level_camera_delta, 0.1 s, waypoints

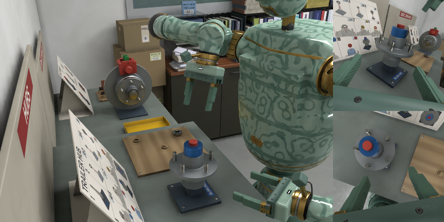R 80 402 911, -22 94 -26, -76 0 65, 70. L 189 538 686, -80 4 60, 61 0 80, 95. Base. Camera 664, -1 42 91, 100 4 0

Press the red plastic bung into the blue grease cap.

done
